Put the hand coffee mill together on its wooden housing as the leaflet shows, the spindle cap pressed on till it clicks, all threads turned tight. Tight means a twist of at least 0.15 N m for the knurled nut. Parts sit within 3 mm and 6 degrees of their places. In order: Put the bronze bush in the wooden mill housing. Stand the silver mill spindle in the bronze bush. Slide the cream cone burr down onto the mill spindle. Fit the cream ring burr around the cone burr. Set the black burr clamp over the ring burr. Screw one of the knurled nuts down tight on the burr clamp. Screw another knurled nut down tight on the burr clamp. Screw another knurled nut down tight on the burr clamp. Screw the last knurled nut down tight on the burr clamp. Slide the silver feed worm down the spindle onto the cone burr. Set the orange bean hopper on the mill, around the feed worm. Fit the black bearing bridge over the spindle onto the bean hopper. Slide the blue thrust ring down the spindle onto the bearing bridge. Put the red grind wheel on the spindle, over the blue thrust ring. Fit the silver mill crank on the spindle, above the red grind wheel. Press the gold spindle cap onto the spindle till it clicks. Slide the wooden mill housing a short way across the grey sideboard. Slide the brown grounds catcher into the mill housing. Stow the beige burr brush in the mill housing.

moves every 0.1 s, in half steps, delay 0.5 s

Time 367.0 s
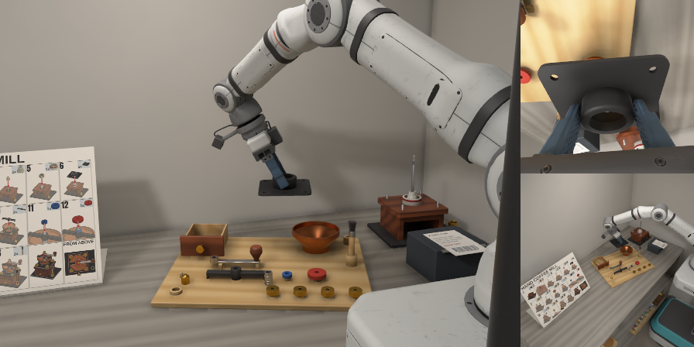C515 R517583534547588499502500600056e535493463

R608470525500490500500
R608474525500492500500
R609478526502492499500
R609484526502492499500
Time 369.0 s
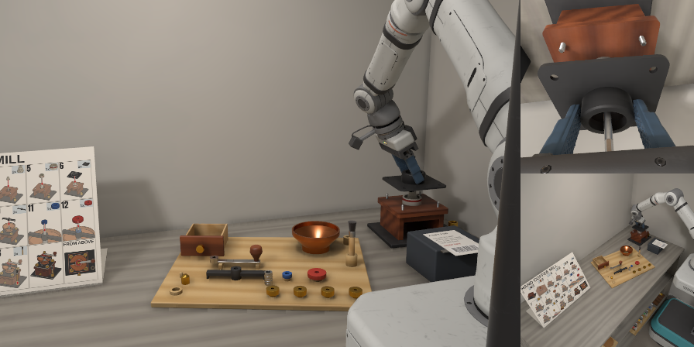C515 R593591552546588509481500598056e574485471

R500516500
R500522500
R500522500
R500520500503500500500
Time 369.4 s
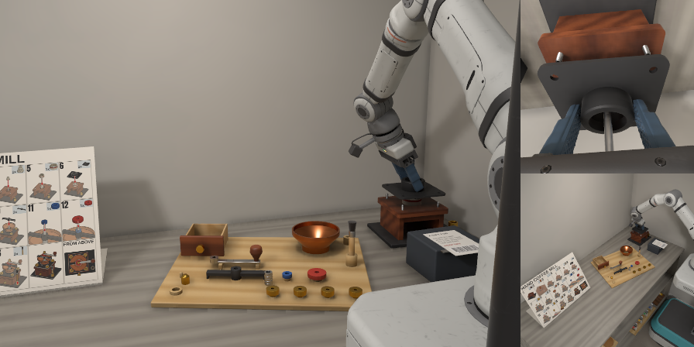C515 R593594552546588509481500598056e573486472

R499522498
R497528500
R497526502
R500508500
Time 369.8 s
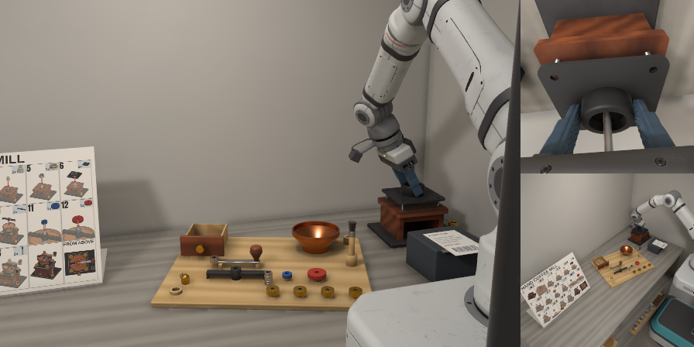C515 R593598552546588509481500598056e573488473

hold
hold
hold
R500502500501500502510
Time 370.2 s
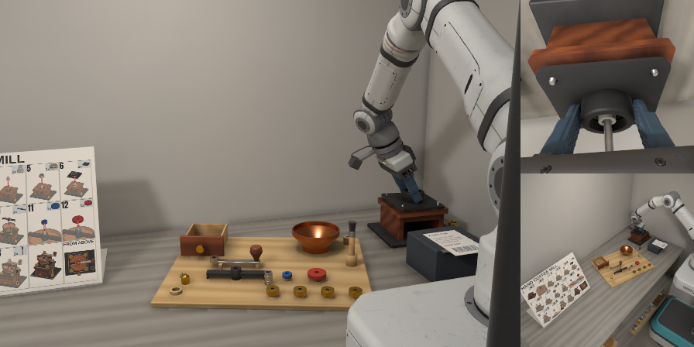C515 R593602552546588510481499598056e573490475

hold
hold
hold
hold
R500498500500500500500
